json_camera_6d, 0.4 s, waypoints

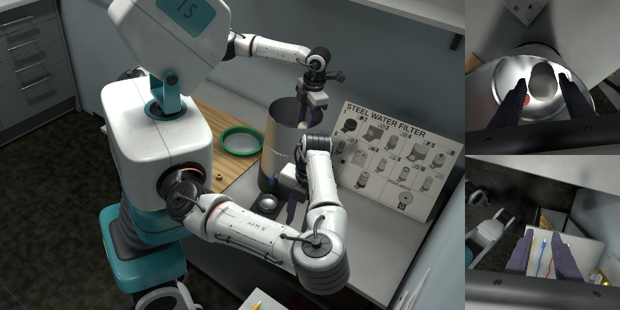R 170 177 1089, -5 75 66, 84 39 -38, 32. L 240 -85 1391, -5 75 66, 32 64 -70, 56. Base. Camera 1119, 5 -75 -66
{"right": {"position": [0.170, 0.177, 1.089], "rotation": [0.543, -0.533, 0.649, 0.838, 0.393, -0.379], "gripper": 0.032}, "left": {"position": [0.240, -0.085, 1.391], "rotation": [0.947, -0.178, 0.268, 0.318, 0.635, -0.704], "gripper": 0.056}, "base": [0.000, 0.000, 0.000]}

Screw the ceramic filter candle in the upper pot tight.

{"right": {"position": [0.170, 0.177, 1.089], "rotation": [0.543, -0.533, 0.649, 0.838, 0.393, -0.379], "gripper": 0.032}, "left": {"position": [0.240, -0.083, 1.393], "rotation": [0.948, -0.176, 0.266, 0.316, 0.636, -0.704], "gripper": 0.036}, "base": [0.000, 0.000, 0.000]}
